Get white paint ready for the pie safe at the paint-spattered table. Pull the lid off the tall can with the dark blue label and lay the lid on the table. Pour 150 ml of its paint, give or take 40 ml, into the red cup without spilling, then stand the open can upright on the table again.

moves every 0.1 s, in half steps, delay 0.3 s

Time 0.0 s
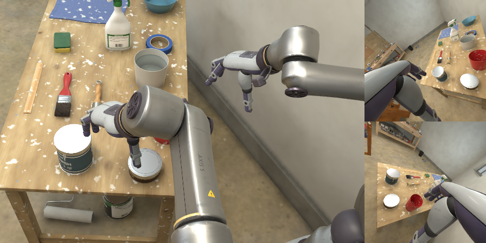C550 R553680425500600500430500572105t516488636i528615637m506616638r482616634 L488676376500600500570499429106t517512636i528385637m505384638r482384634

hold
Lt500502500i500497499m500499500
Lt500509497i501489495m500493497r500497499
Lt499518491i502479487m500488492r499492495
Lt501523484i503476481m500479485r498482488
Lt501520484i502482482m500480484r497476482
Lt502511489m500488489r498483486
Lt498505494m500492492r499492492
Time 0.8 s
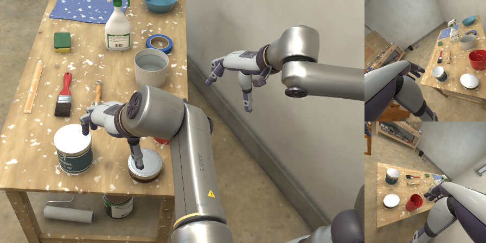C550 R553680425500600500430500572105t516488636i528615637m506616638r482616634 L488676376500600500570499429106t516525630i530369629m506375633r482378631

Lt499502497m500494494r499495494
hold
hold
Rt500498500i500503499m500501500
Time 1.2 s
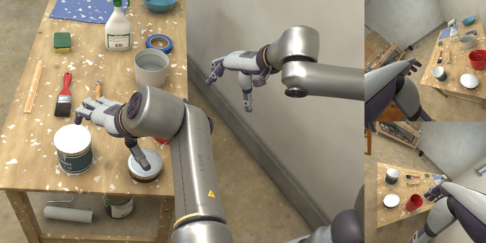C550 R553680425500600500430500572105t516488636i528615637m505616638r482616634 L488676376500600500570500429106t516541616i532356615m505356616r480357614

Rt500491496i501512494m500507496r500503498
Rt500482490i502520488m500514491r499512493
Rt502477485i503524482m500521485r498520487
Rt503480484i502518483m500519484r498521485
Rr498517484
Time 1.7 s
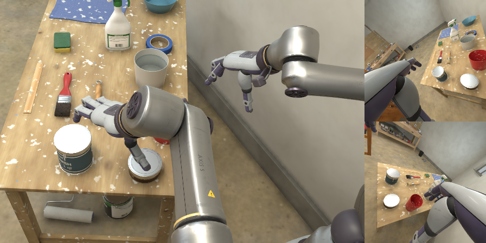C550 R553680425500600500430500572105t516482633i529622634m505620636r482618633 L488676376500600500570499429106t517541615i532356614m506354614r479355611

Rt499495494m500509491r499510490
Ri500501498r499506494
Rt498500499i500501499 Lm500501501
Rr500501499 L494512501505498496500i500501501r500501501
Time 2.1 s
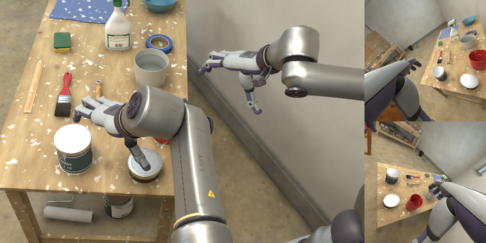C550 R553680425500600500430500572105t519460617i532644616m505641619r480642615 L488676376500600500570499429106t517541615i532356614m506354614r479355611

L483530503513498490500i500500501r500500501
L472548507519496484500t500498501i500501500r500502502
L468558509524492481500t500493505i500504502m500502501r500503503
L466564509525488479500t500499501i500502501m500501500
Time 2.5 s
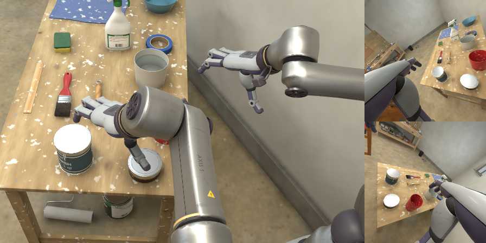C550 R553680425500600500430500572105t517459615i532645614m505646615r479646611 L487677376501600501571500429106t517541615i532356615m506355615r479355611

L464568508527488477500t500494504i500505504m500504502r500503503
L464568511528486479500t500501500i500499501m500502503
L464568511528484479500t500499501i500498499m500499500r500503503
L467568511527482480500t500493505i500502501m500501501
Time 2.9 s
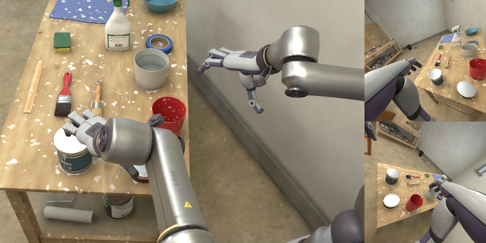C550 R553680425500600500430500572105t517459616i532645614m506646614r479646611 L481689379515597518574501433106t516537618i531359616m505356616r480358614

L467568511527482480500t500499501i500502503m500502503r500502502
L469568512525482479500t500500501i500504504m500504505r500502502
L466568512524480481500t500502499i500503503m500504504
L468568513525478483500t500499501i500502501m500501500r500502502
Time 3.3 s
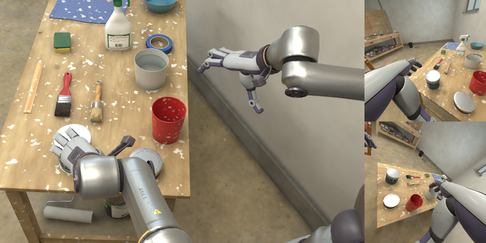C550 R553680425500600500430500572105t517459616i532645614m505646614r479646611 L474705382528586542583501444106t516533621i531360618m506357617r480361617

L465572514525478483500t500492505i500505503m500503501r500503503
L465570514526478485500t500499501i500502502m500503503
L467572518526476485500t500498502i501500500m500501500r500503502
L469574522527474487500t500494504i500504502m500503501
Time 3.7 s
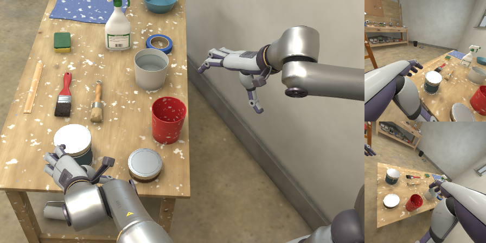C550 R553680425500600500430500572105t517459616i532645614m506646614r479646611 L468718386531574560589498455106t516534621i531363621m506361622r480363619

L471578523526474489500t500501500i500501501m500502502r500502501
L471578526526474492500t500499501i500502503m500503504r500503502
L470578530526472495500t500501500i500501502m500503503r500503502
L474574535526474499500t500498501i500503503m500504504r500503503
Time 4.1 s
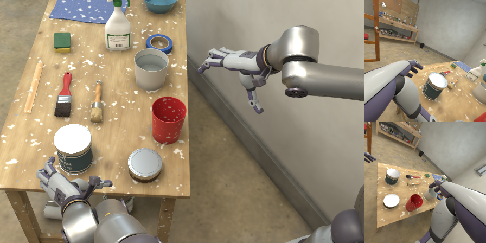C550 R553680425500600500430500572105t517459616i532645614m506646614r479646611 L460735391525554580596495473106t516528626i531367624m506364623r481366622

L479570539525476503500t500498501i499505504m500505504r500502502
L484558538524478505500r500502502
L491542536520482507500
L495526526514490505500
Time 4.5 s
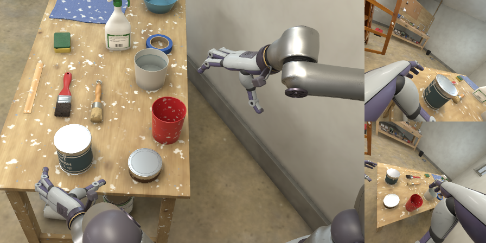C550 R553680425500600500430500572105t517459616i532645614m505646614r479646611 L454749397512539591599495489106t517528626i530368626m506368627r481369624

hold
Lt500499500i500503501m500502500
Lt500494503i500505502m500503501
Lt500500501i500500501m500500501r500501500
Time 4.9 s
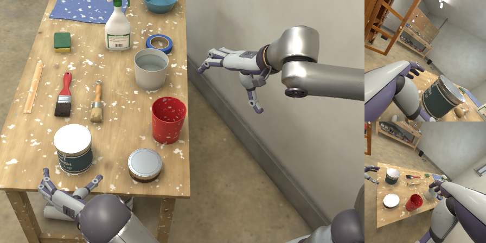C550 R553680425500600500430500572105t517459616i532645614m505646614r479646611 L451759404499526597600500501106t517526628i530372629m505371630r481371626

L498504516t500501500i500499499m500499500
L494510542t500496502i500501501m500501501r500502502
L491514563t500498501i500501500m500501500
L489514572t500493503i500505503m500503501r500504503
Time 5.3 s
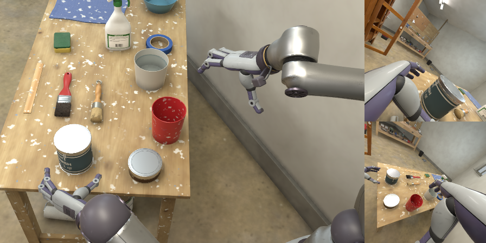C550 R553680425500600500430500572105t517459616i532645614m505646614r479646611 L450759405499526597600500501106t516523629i530375631m505373631r481372626

L491512576t500502500i500501501m500502502
L491512573t500497501i500501500m500501500r500504502
L492510564t500489504i500505502m500503501
L494508552t500498501i500502502m500503502
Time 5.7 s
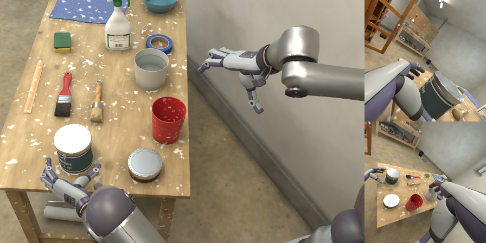C550 R553680425500600500430500572105t517459616i532645614m505646614r479646611 L449762417499525597600500501106t516521630i529376631m506374631r481374628

L496504532t500493502i500504502m500503501
Lt500506499i500498500m500500501
Lt500497501i500502501m500501500
L500500500t500486503i500508503m500504501r500503502
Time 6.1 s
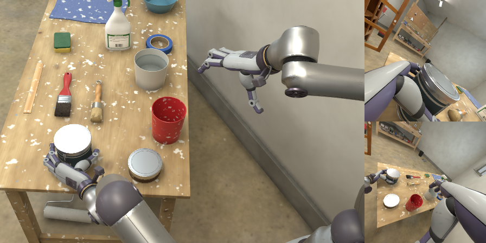C550 R553680425500600500430500572105t517459616i532645614m505646614r479646611 L447764431499525597600500501106t516514633i529380634m506377633r482378630

Lt500498502i500504503m500503503r501505503
Lt500502501i500502502r501505503
Lt500508497i500496498m500502502r501505502
Lm500505502r501506501
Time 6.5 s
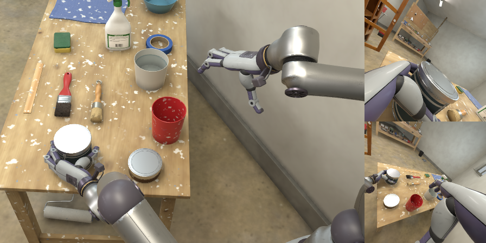C550 R553680425500600500430500572105t517459616i532645614m506646614r479646611 L447764432499526597600500501106t516508635i529384636m505380634r482379631

Lt501501499
Lm500504501r500505500
Lm500505500r500504500
L500500500m500505500r500504500
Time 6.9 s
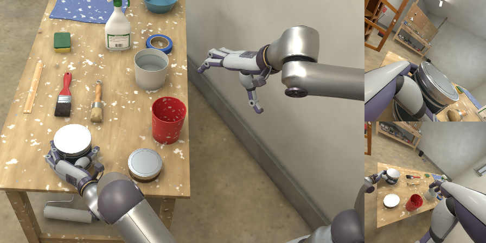C550 R553680425500600500430500572105t517459616i532645614m505646614r479646611 L447764432499526597600500501106t516516633i529380634m505384637r483387634

Lm500505500r500499500
Lm500506500
hold
Lt500489503i500505502m500503501r500501500
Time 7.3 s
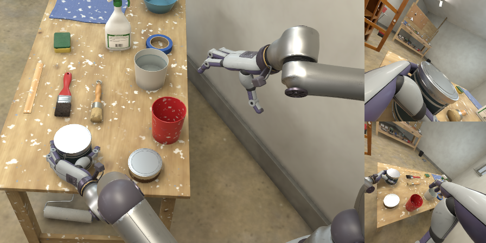C550 R553680425500600500430500572105t517459616i532645614m505646614r479646611 L447764432499526597600500501106t517517633i529379634m505389638r483390634

Lt500475505i499513504m500508501r500503501
Lt501462504i499520504m500512500r500506501
Lt501468502i499517503m500514500r500506501
Lt501467503i499520505m500521499
Lt501463503i498523506m500522498r500506501
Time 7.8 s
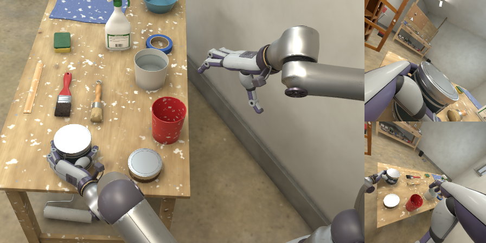C550 R553680425500600500430500572105t517459616i532645614m506646614r479646611 L446764432499526597600500501105t517509636i529384636m506391638r483389634

Li498523506
Li498524505m500520498
hold
Ri500499501m500499501r500499501 Li498524505m500518498r500503500
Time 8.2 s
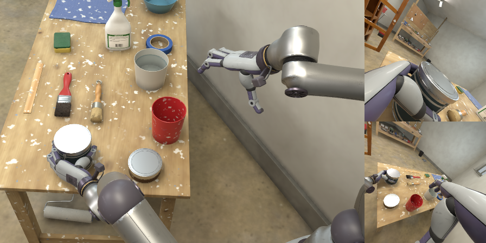C550 R553680425500600500430500572105t517459616i532645614m506646614r479646611 L446764432499525597600500502103t517508636i528385637m506392638r483390634

R484508498500498500500 L502492501
R461520496500494500500 L503476500
R438532494500490500500t500501501r500497503 L509460494
R423540493500488500500t500505504i500496502m500498500r500496504 L521452485t505459504i499523505r500505501
R413546493500486500500t500502501i500497503m500498503r500498502 L538462476499502502500
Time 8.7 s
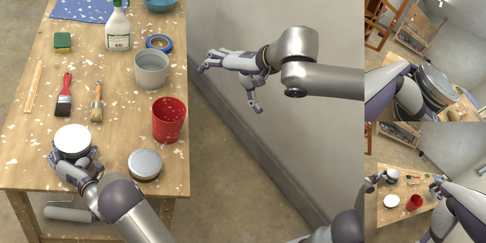C550 R552681425500600500430500571105t517459616i532644615m505645615r479645612 L447764432499525597600500501104t515510636i528385637m505393638r483391634

R409548492502486501500t500503502m500499501r500496504 L553476465500506503500t508459504i498523505r500506501
R404550492502486501500t500508505i500495503m500497502 L559488461502506501500
R404548492500486503500t500503503i500497503m500496504r500496503 L555494463500504500500t508458504i498523505m500518499r500504501
R407548491499486502500t500502503i500496504r500497503 L544496470500504500500
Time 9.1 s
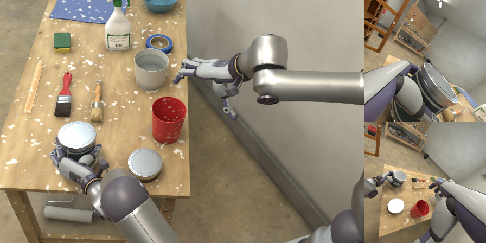C550 R536689423501600499424501565105t517462618i531641617m505643616r480642615 L451756429499526597600500501105t513510636i528384637m506393638r483390634

R407548491500486500500t500500502m500497504r500497503 L536496475502504501500
R406548493502486501500t500502503i500496504m500496504r500496503 L523498485
R404548492500484503500t500503503i499496504m500495504r500497502
R406548493500486503500t500504503i499495504m500495504r500496503
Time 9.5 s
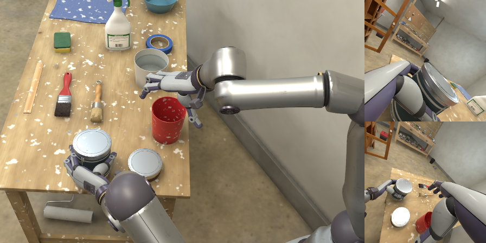C550 R515700421501600499417501556105t517466621i531638621m506640620r480637619 L463755421502526597600501498105t515511636i528385637m506393638r483391634

R409546492500486503500t500504503i500498501m500499500r500496504 L498496499t507458504r499503500
R410546491502486501500t500508504i500495502m500497501 Lt508458504r499503500
R413544493502486501500t500498499i500498502m500498502 L500496500500502500500i498522505r499503500
R425540494500488503500t500500499i500497503m500497504r500498501 Lr499504500
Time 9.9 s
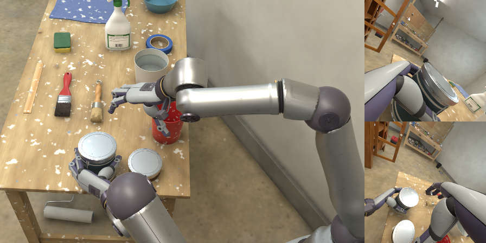C550 R495710419501600500412501547105t517469625i530633626m506634625r481633622 L467755420503525597600501497105t515511636i528385637m505393638r483391635

R439532495499492502500t500499499m500497503 Lr499504501
R461518496500494500500t500502501m500497502 Li498523505r499504501
R484508498t500506503i500495502m500497501 Lr499504501
R497500500500500503500t500512505i500492503m500496501 Lt505458504r499503500
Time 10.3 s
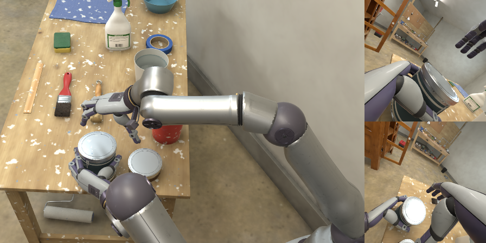C550 R476720417500600500407500537105t517472627i530629628m506632627r481630625 L467755420503525597600501496106t517511636i529384637m506393638r483391634

Rt500501500i500499500m500500501 Li498521505r499503500
Rt500503501i500499500m500499500 Lr499504500
R500500500t500494498i501505498m500501500 Lr499505501
R496512502 L500498500503500500500r499505501
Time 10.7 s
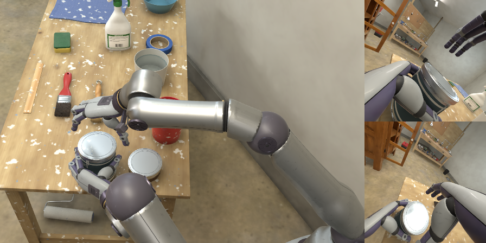C550 R471723417500600500406500535105t517479630i529624631m505628629r481629626 L467755420504525597600501496105t518511636i528385637m505393638r483391634

R489532504i500504499m500501500 L499498502506500499500i498522505r499505501
R484550508t500500501r500499501 L499500502507500500500i498522505r499504500
R481562509t500506503i500498501m500499501r500496503 L500498503509500502500i498522505r499504500
R485562507t500503502i500497502 L499498504509500502500i498522505r499504500
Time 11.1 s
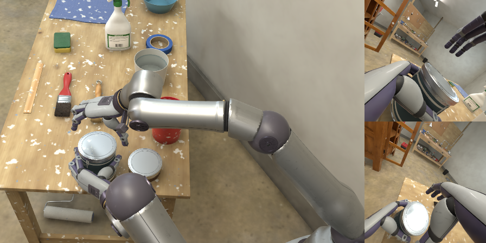C550 R470724417499600500406500535105t517476629i530627629m506628630r481629626 L467755420504524597600501496106t517511636i529384637m506393638r483392634

R490562503t500510503i500493503m500497501r500495503 L499498504507500500500r499505501
R493550502t500498499i500498501m500498502 L500498503506500499500i499521505r499505501
R496540502t500499500i500497502m500496503 Li499521505r499505501
R500526500t500498500i500501500m500501500 Li499521505r499505501
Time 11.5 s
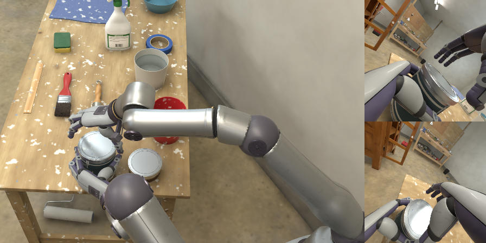C550 R467736419500600500406500535105t517479631i530626630m506628630r481626628 L466755421504518598600502496105t517511636i528385637m505393638r483391634

R501512498t500511503i500494502m500496500 Li499522505r499505501
Rt500500501i500499501m500498501 Li499522505r499504501
Rt500506502i500496502m500496502r500497502 Li499522505r499504501
Rt500512503i500493503m500495502r500496503 Li499521505r499504501
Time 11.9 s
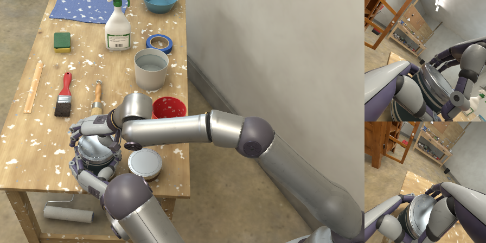C550 R466745419500600500406500535105t517480631i529623632m505625633r482623630 L466755421504516599600502496106t517511636i529384637m505393638r483392634

Rt500502501i500499501m500498502r500495503 Li499520505r499504501
Rt500497500i500500501m500498502r501495502 Li499521505r499504500
Rt500491497i501505498m500498502r501494501 Li499521505r499504500
Rm500496502 Li499521505r499504500
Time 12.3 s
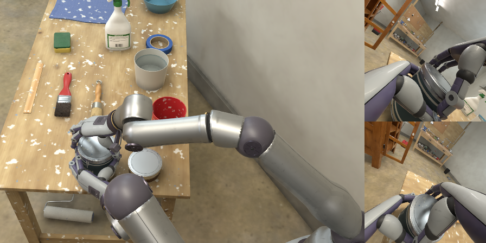C550 R466745419500600500406500535105t517489634i529618635m505621634r482620631 L466755421504516599600502496106t517511636i528384637m505393638r483391634

Rt500496498m500496502r500495500 Li499521505r499505501
Rm500496501r501494500 Li499521505r499505501
Rm500497501r501494500 Li499521505r499505501
Rm500499500r501494500 Li499521505r499505501
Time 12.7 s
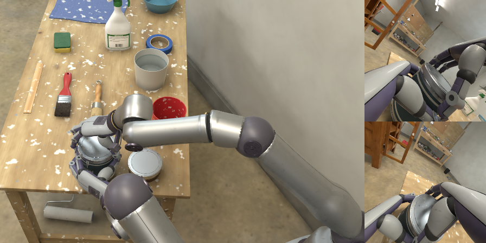C550 R466745419500600500406500535105t517482632i529622633m506617637r483613633 L466755421504516599600502496106t517511636i529384637m506393638r483391634

Rt500513504i500493503m500495501r500504501 Li499521505r499504501
Rt500527505i499485504m500490501 Li499521505r499504501
Rt501537504i499480505m500487501 Li499521505r498504500
Ri499484503m500487500r500495501 Li499521505r498504500
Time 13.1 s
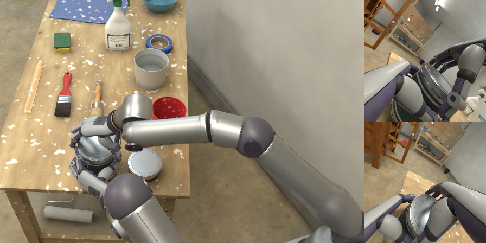C550 R466745419500600500406500535105t517482632i529622633m506614638r483608633 L466755421504516599600502496106t517511636i529384637m505393638r483391634

Rt500530502i499484503m500485500r500495501 Li499520505r498504501
Ri499484503 Li499520505r499505501
Ri499485503 Li499520505r499505501
Rt500531502i499485503 Li499521505r498504501
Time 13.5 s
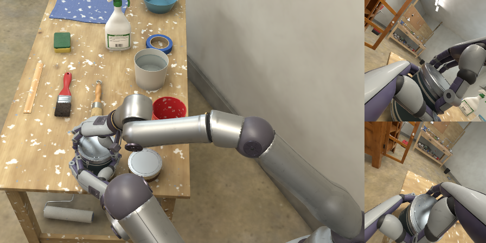C550 R466745419500600500406500535104t517493635i528614636m506613638r483611635 L466755421504516599600502496106t517511636i529384637m505393638r483391634

Li499521505r498504501
Li499521505r498504501
R499496502 Li499520505r498504501
R499492502 Lt507459504i499520505r498504501
R499488502 Li499520505r498504500
R499484502 Li499520505r498504500
R499482502t498530502i499483504m500483501 Li499520505r498504500
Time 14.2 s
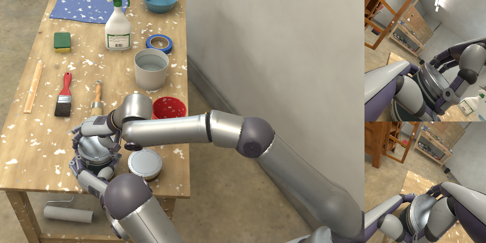C550 R467745419500600500406500535105t518492636i528615635m506613637r483611635 L466755421504516599600502496106t516510636i529383637m506393638r483391635

R499478502 Li499520505r498504501
R497474500 Lt504459504i499521505r498504501
R499472502 Lt502459504i499521505r498504501
R499470502i500485503m500482501 Lt500459504i499520505r498503500
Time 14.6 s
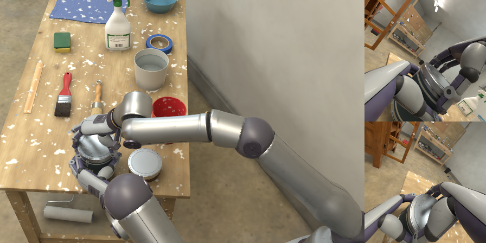C550 R467743419501600499406501535105t518492636i529616635m505614638r483612635 L466754421504515599600503496106t519511636i529383637m505393638r483391634

R501484498i500485503 Lt503459504i499519505r498504500
R500480500i500486503 Li499520505r498504501
R502476501i500486503 Li499520505r498505501
R500470500t498529502i500485503 Li499520505r498505501
